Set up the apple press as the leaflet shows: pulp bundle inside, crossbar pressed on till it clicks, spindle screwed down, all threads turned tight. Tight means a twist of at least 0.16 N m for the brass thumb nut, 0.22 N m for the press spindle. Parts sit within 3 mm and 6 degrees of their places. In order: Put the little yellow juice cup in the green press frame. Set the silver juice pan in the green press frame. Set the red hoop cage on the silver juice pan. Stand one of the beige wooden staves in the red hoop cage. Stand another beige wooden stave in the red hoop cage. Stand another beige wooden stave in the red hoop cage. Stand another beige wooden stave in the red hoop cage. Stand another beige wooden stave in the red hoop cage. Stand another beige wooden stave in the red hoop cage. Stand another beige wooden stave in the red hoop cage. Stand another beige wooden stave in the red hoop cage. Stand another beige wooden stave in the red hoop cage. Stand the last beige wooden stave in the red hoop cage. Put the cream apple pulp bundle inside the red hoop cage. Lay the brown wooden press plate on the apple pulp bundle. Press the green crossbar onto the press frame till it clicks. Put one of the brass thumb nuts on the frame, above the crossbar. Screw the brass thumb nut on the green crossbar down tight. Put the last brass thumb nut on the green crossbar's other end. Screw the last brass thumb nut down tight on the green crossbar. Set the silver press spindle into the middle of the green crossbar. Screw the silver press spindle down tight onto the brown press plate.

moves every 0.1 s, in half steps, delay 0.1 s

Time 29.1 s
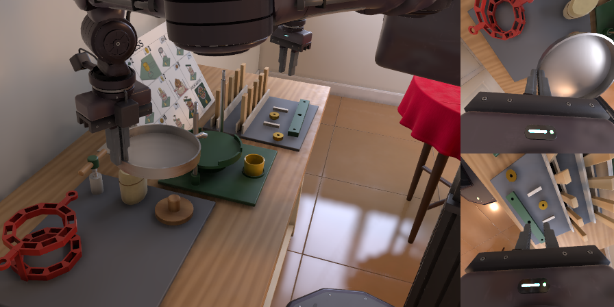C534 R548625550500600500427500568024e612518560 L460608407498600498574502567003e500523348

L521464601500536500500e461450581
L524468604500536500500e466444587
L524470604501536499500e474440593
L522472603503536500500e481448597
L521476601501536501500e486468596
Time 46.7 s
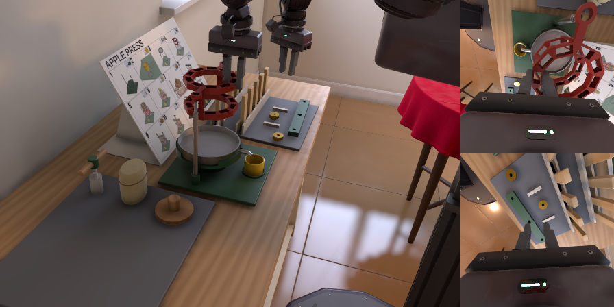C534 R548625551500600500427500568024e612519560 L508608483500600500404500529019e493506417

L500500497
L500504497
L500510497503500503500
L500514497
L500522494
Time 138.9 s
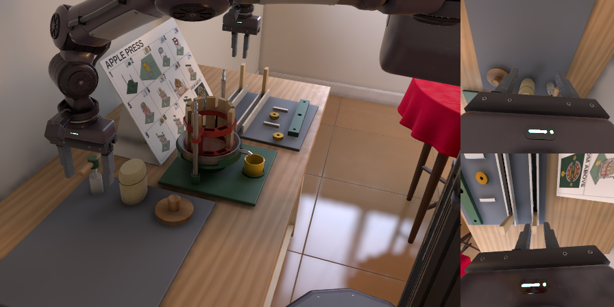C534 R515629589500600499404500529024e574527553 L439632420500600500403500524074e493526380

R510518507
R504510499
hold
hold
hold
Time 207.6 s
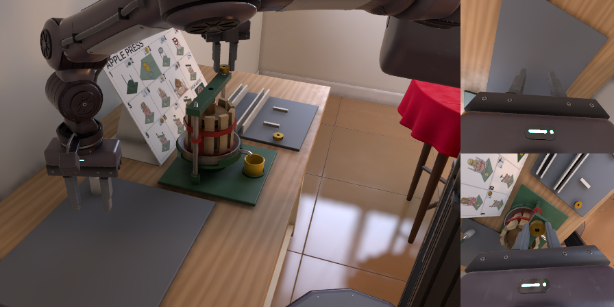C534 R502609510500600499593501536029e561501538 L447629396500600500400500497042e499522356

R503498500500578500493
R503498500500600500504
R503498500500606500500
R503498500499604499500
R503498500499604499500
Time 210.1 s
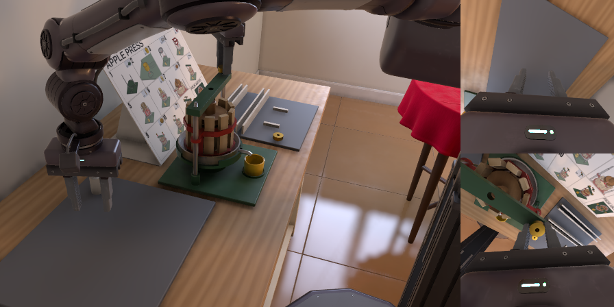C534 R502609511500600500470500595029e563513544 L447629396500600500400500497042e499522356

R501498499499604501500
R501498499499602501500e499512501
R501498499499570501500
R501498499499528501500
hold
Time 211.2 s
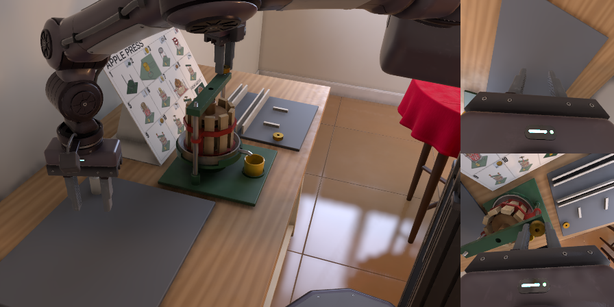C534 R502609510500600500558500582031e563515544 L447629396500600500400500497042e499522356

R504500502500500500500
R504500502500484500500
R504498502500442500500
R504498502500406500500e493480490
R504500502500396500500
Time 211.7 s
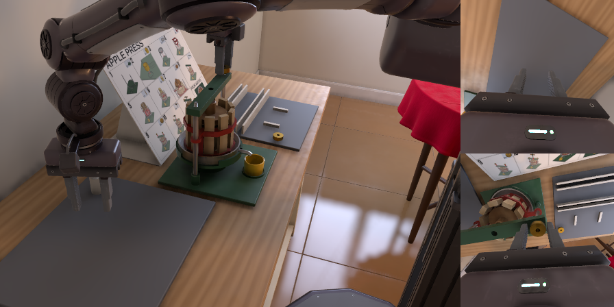C534 R502609510500600500531500595036e563515544 L447629396500600500400500497042e499522356

R503498500500396500500
R503498500501394501500e492480488
R503500500500394503500
R504498502500394500500e492476486
R504498502500394500500
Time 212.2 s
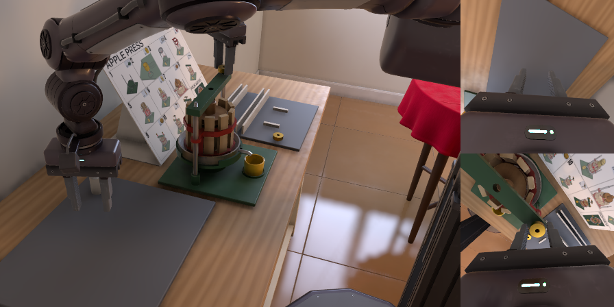C534 R502610510500600499435500576036e562508542 L447629396500600500400500497042e499522356

R501498501501396501500
R503500500501396501500
R503498500500394500500e496500496
R504498502500394500500
R504500502500396500500e496506498
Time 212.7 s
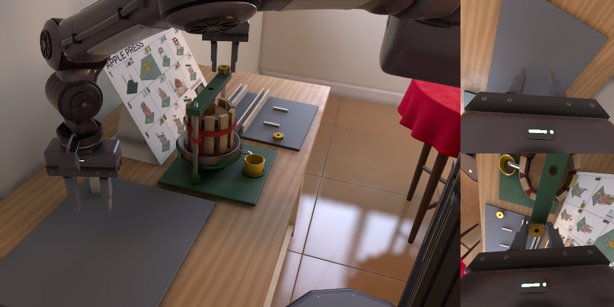C534 R502609510500600500401500485036e561504540 L447629396500600500400500497042e499522356

R501498501500396503500
R504498502500394503500e499502499
R504498502500394500500e496508498
R503500500500396500500e494508497
R503498500501394501500
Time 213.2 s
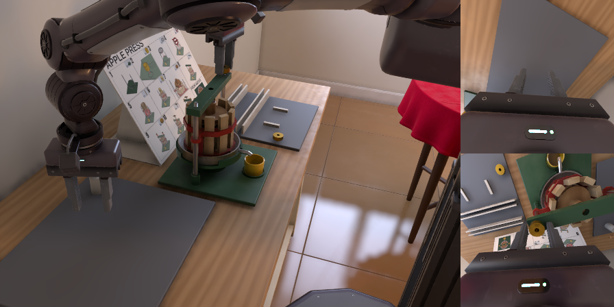C534 R502609510500600499461499408036e562504540 L447629396500600500400500497042e499522356

R504498502501394501500e496500496
R503498500500396500500e496510501
R504500502500396500500e496506498
R503500503500394500500e496506498
R503500500500394500500
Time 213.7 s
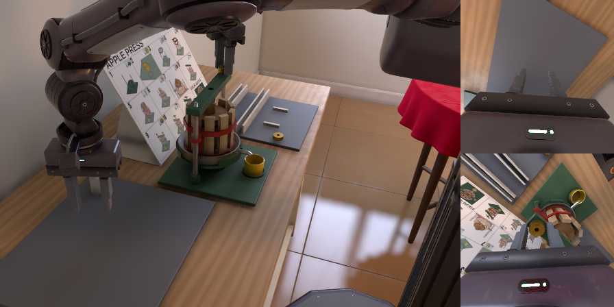C534 R502609510500600500558500418036e562503540 L447630396500600500400500497042e499522356

R503498500499394501500e496500496
R503498500499394501500e499502499
R504500502501396501500e496506498
R501498501501396501500
R503498500500412500500
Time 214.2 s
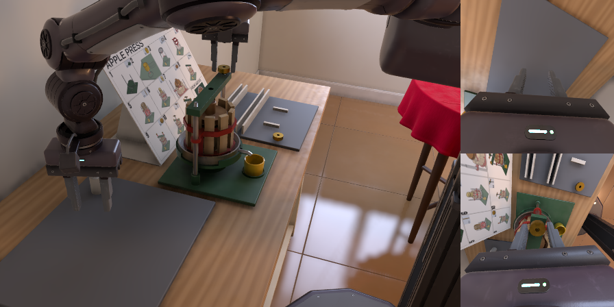C534 R502610510500600500600500506036e562503540 L447629396500600500400500497042e499522356

R503498500500452500500
hold
hold
R504500502500500500487
hold
hold
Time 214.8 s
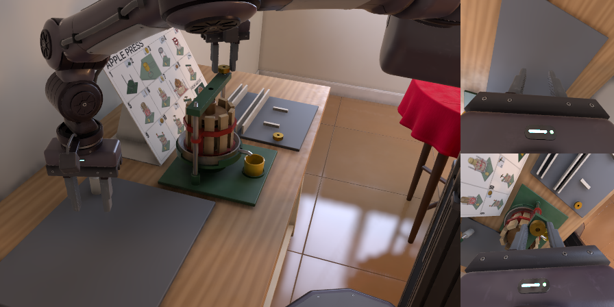C534 R502609510500600500593500537036e561501538 L447629396500600500400500497042e499522356

hold
hold
hold
R501498501499518501493
R501498501499560501504
R501498501500592500500
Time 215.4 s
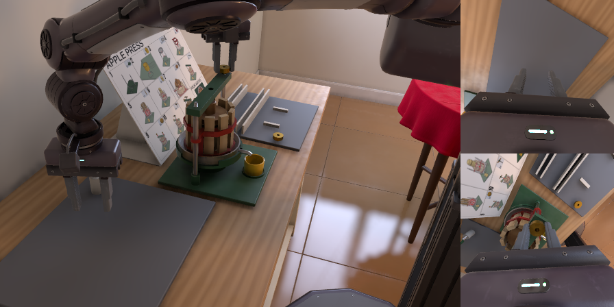C534 R502610510500600499595500532028e561502538 L447629396500600500400500497042e499522356

R503498500500602500500
R503498500500606500500
R503498500500606500500
R503498500500606500500
R503498500500604500500
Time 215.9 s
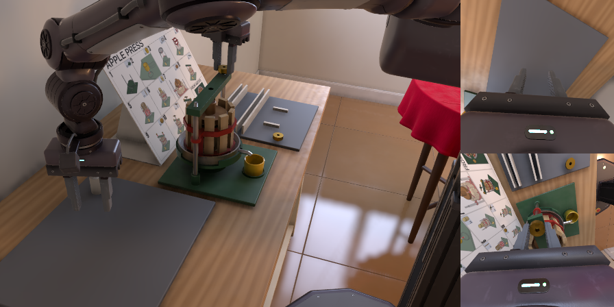C534 R502610510500600500580500441028e562509542 L447629396500600500400500497042e499522356

R503498500499604501500
R503498500499606501500e500518503
R503498500499606499500e496500496
R503498500499604499500
R504498499497606500500e496508498
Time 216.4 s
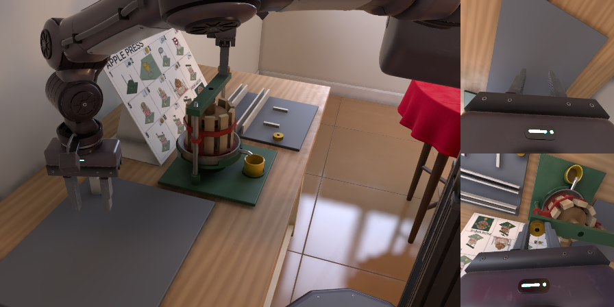C534 R502610511500600500492500400028e563513544 L447629396500600500400500497042e499522356

R504498499499606501500e496498496
R504498499499604499500e495496494
R503498497497606500500e494506497
R503498497499606501500e496510498
R503498497500604500500e496500496
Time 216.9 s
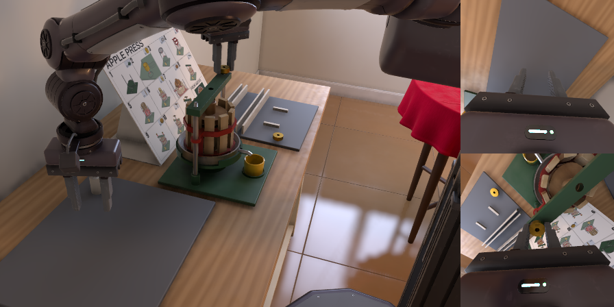C534 R502610511500600500411500455028e563514544 L447629396500600500400500497042e499522356

R503498497497606500500e496502496
R501498499497606500500e496498496
R501498499500604500500
R501498499500604500500e494506497
R501498499497606500500e496500496
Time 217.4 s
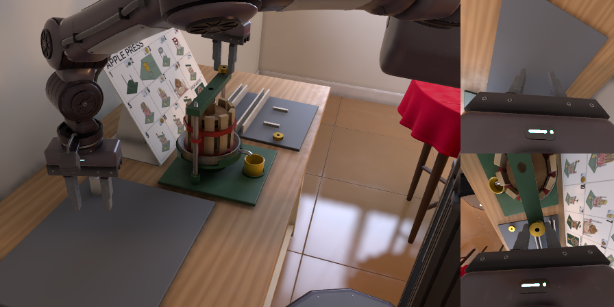C534 R502610511500600500414500551028e563514544 L447629396500600500400500497042e499522356

R501498499499606501500e496498496
R501498499500606500500e494506497
R501498499497604500500e494504497
R501498499499606501500e497500497
R501498499499606501500
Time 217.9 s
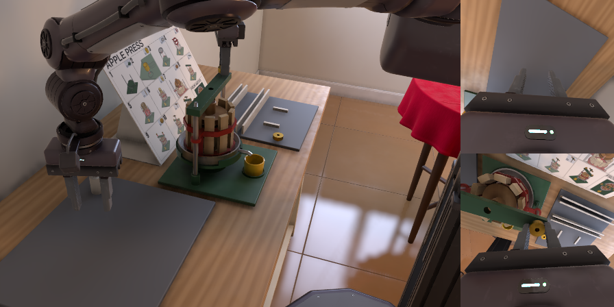C534 R502610511500600500498500600028e563514544 L447629396500600500400500497042e499522357

R501498499499588501500
R500498500499546501500
R500498500499514501500
hold
hold
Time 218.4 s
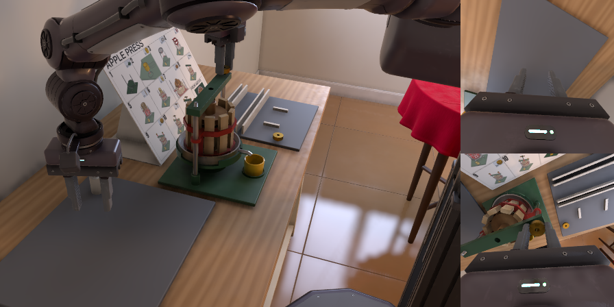C534 R502610510500600500557500582028e563517545 L447629396500600500400500497042e499522356

R500498500499498501510
R500498500499498501508
hold
hold
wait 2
R506498500500482500500e495492494
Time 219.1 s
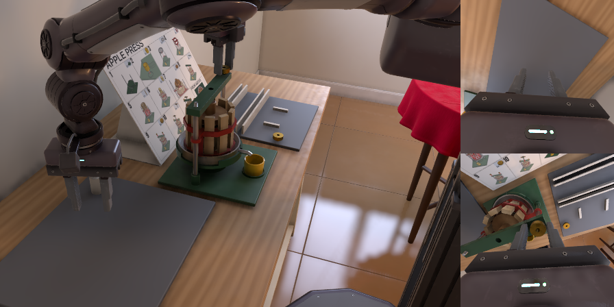C534 R502610510500600500557501582036e563517545 L447629396500600500400500497042e499522356

R506498500500442500500
R504498502500408500500
R504500502500396500500e492478488
R503500500501396501500
R501498501501396501500
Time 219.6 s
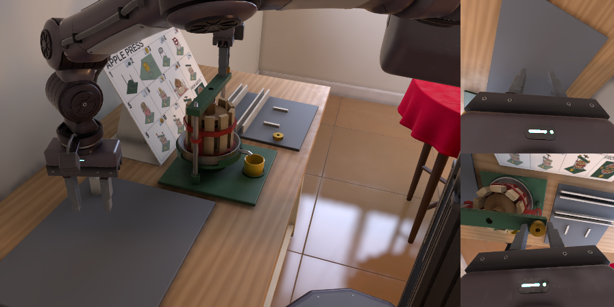C534 R502610510500600499500501600036e563512543 L447629396500600500400500497042e499522356

R503498500500394500500e493476487
R504498502500394500500
R504498502500396500500
R503498500499396501500e492474483
R503500500500394503500e493488490
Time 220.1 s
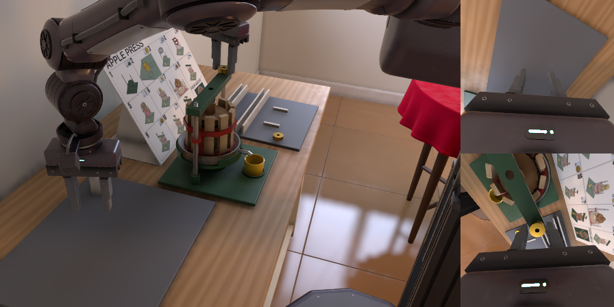C534 R502610510500600500415500553036e562506541 L447629396500600500400500497042e499522356

R501498501501394501500
R504500502500396500500e494506497
R503498500500396500500
R504498502501396501500e497502497
R501498501500396503500e499508501
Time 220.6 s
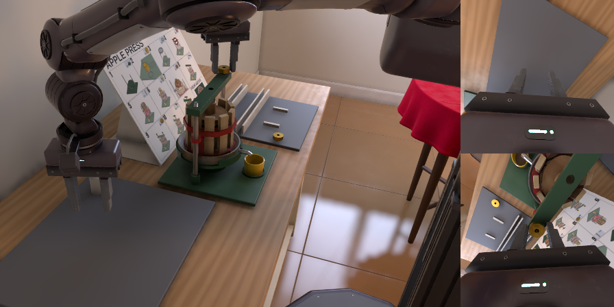C534 R502610510500600499410500456036e561503539 L447630396500600500400500497042e499522357

R504500502500394500500e497506500
R504498502500394500500e496506498
R503498500500396500500
R501500501501396501500e496502496
R503498500500394503500e499502499
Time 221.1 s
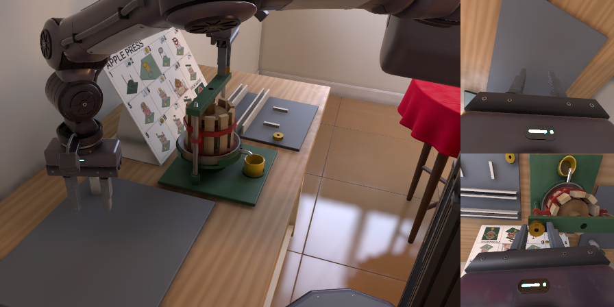C534 R502610510500600500490500400036e561503539 L447629396500600500400500497042e499522356

R504498502500396500500e497506500
R503498503500396500500e496506498
R504500502500394500500e494506497
R503500500500394500500e496500496
R503500500500396500500e495498494
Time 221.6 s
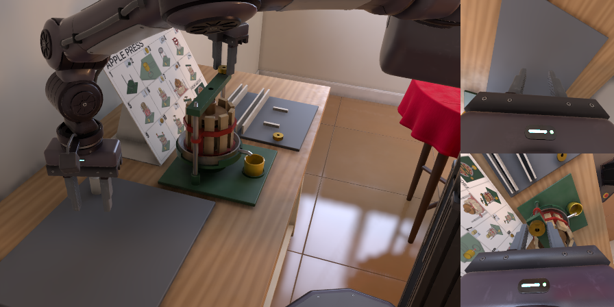C534 R502610510500600500580500439036e562504540 L447629396500600500400500497042e499522356

R503498500501396501500
R503498500500394503500
R504498502500412500500
R504498502500454500500
hold
